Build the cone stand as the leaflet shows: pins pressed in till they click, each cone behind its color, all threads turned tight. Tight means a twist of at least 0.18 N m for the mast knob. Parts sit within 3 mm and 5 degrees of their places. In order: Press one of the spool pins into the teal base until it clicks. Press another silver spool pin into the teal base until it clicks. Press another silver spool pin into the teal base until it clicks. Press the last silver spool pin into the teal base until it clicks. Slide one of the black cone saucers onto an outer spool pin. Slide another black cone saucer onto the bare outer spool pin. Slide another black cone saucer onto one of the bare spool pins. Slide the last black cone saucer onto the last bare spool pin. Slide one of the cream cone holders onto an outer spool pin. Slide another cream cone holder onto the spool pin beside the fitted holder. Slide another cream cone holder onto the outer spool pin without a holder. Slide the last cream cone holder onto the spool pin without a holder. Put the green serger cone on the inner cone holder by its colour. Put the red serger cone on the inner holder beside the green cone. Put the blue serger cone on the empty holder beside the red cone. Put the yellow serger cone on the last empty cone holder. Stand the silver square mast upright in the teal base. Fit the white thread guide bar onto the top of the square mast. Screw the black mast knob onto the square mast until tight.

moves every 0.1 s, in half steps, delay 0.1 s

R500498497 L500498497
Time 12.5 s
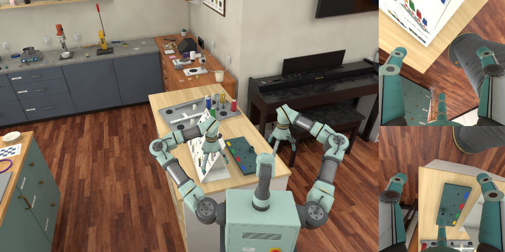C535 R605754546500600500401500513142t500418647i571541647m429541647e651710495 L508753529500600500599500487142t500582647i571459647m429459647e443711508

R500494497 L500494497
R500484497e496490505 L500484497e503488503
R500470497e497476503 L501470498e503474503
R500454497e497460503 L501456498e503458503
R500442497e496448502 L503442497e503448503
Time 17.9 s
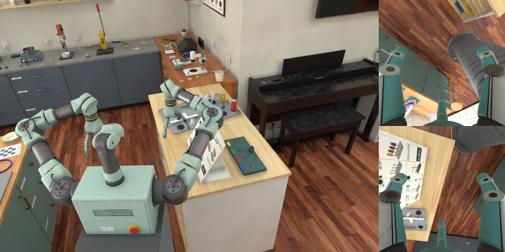C535 R456713556500600500400500507142t500418647i571541647m429541647e509669507 L360713532500600500600500494142t500582647i571459647m429459647e301671508

B497549503
B498545503
B498541503
B498536502
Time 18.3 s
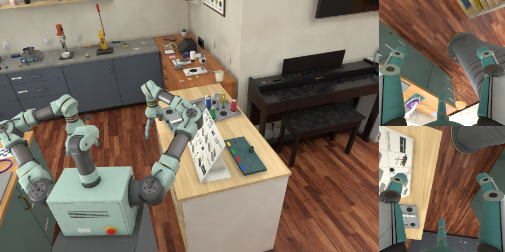C535 R434713557500600500400500506142t500418647i571541647m429541647e486669508 L338713532500600500600500494142t500582647i571459647m429459647e278671507

B499531502
B499525502
B499520501
B499515501
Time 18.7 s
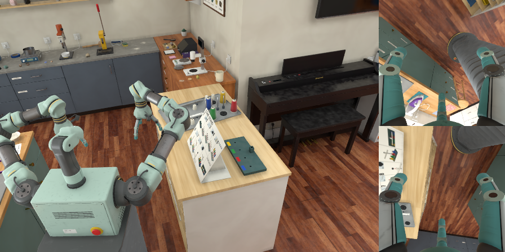C535 R420713557500600500400500505142t500418647i571541647m429541647e472669509 L325713532500600500600500495142t500582647i571459647m429459647e264671507

B499509500
B500504500
B502501500
R504498498 B505500500
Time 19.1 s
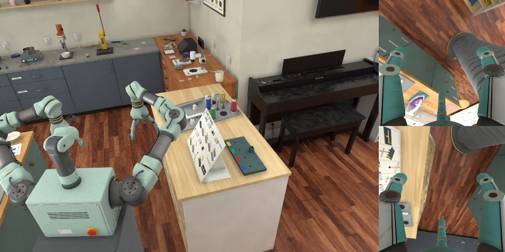C535 R417713557500600500400500505142t500418647i571541647m429541647e467669509 L322713532500600500600500495142t500582647i571459647m429459647e259671506

B509499500
B513500501
B516500501
B520500501
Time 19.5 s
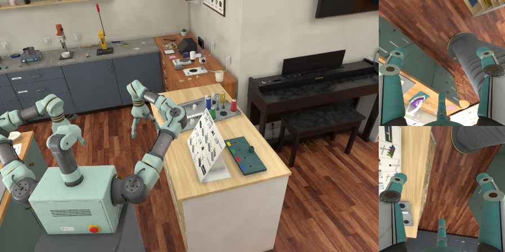C535 R417713561500600500400500505142t500418647i571541647m429541647e467669513 L322713536500600500600500495142t500582647i571459647m429459647e259671510

B523500501
B526501502
B530501502
B533501502
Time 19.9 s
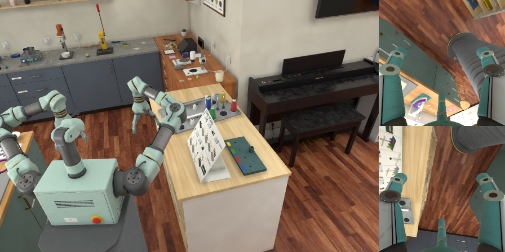C535 R417713572500600500400500504142t500418647i571541647m429541647e467669523 L322713546500600500600500496142t500582647i571459647m429459647e259671519

B536500502
B539500502
B541501502
B543501502
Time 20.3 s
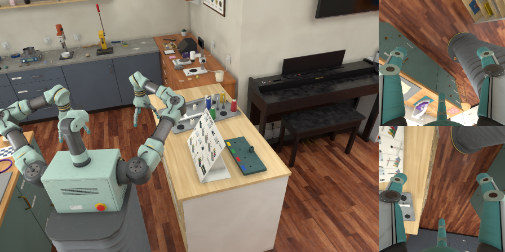C535 R417713589500600500400500504142t500418647i571541647m429541647e467669539 L322713562500600500600500496142t500582647i571459647m429459647e259671534

B546501502
B548501502
B549501503
B551501503
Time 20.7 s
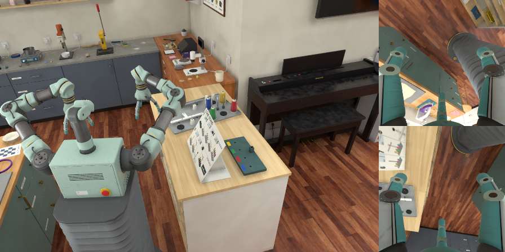C535 R416713612500600500400500503142t500418647i571541647m429541647e467669565 L321713585500600500600500497142t500582647i571459647m429459647e259671558

B552501503
B553501502
B554501503
B555501503
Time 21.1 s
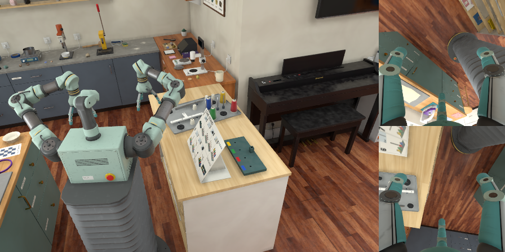C535 R415713632500600500400500502142t500418647i571541647m429541647e466669583 L321713605500600500600500498142t500582647i571459647m429459647e259671574

B555501503
B555501503
B555500503
B555500503
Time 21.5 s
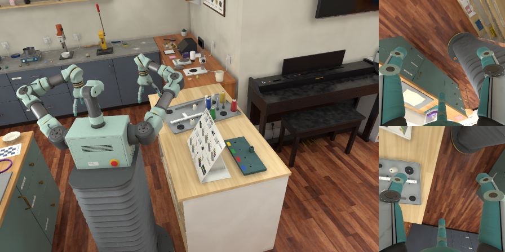C535 R414713657500600500400500501142t500418647i571541647m429541647e466669608 L320713628500600500600500499142t500582647i571459647m429459647e258671597

B554501503
B553501502
B552501502
B550501503
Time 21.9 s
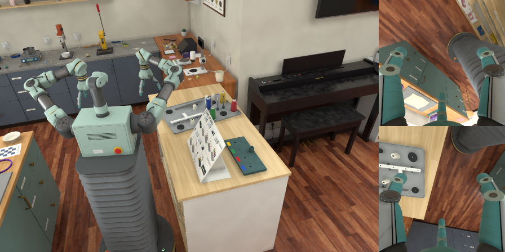C535 R413713681500600500400500501142t500418647i571541647m429541647e465669632 L319713651500600500600500500142t500582647i571459647m429459647e257671620

B549501503
B547501502
B545501502
B542501502
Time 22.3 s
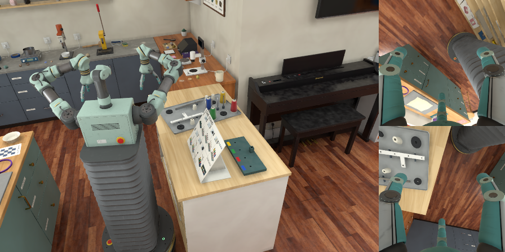C535 R412713702500600500400500500142t500418647i571541647m429541647e464669654 L318713672500600500600500500142t500582647i571459647m429459647e256671641

B540500502
B537500502
B535501502
B532501502
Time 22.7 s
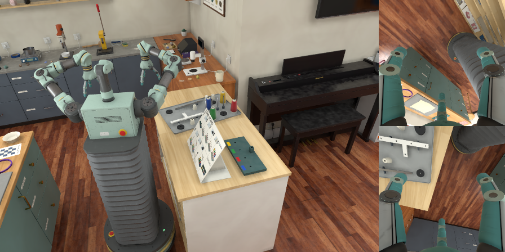C535 R411713719500600500400500499142t500418647i571541647m429541647e463669672 L317713689500600500600500501142t500582647i571459647m429459647e256671657

B528501502
B525500501
B522500501
B518500501
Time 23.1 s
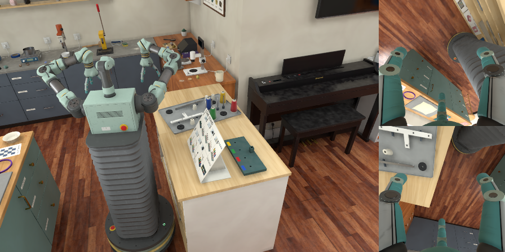C535 R409713732500600500400500499142t500418647i571541647m429541647e462669685 L316713701500600500600500501142t500582647i571459647m429459647e255671670

B515500501
B511500501
B507500500
B504500500
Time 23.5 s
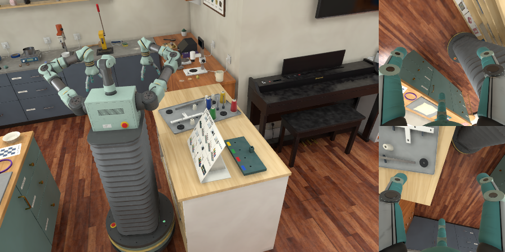C535 R409713738500600500400500498142t500418647i571541647m429541647e462669692 L316713706500600500600500502142t500582647i571459647m429459647e254671676

hold
hold
hold
hold
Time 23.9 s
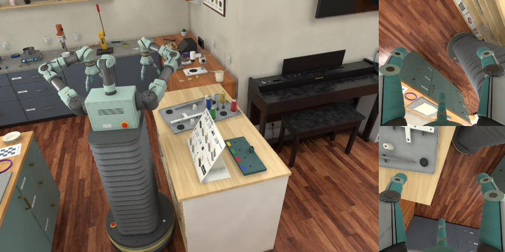C535 R409713738500600500400500498142t500418647i571541647m429541647e462669693 L316713707500600500600500502142t500582647i571459647m429459647e254671677

hold
R520506498t500505500i496498500m504498500
R539514496t500512500i490494500m510494500
R559520494t500511500i490494500m510494500
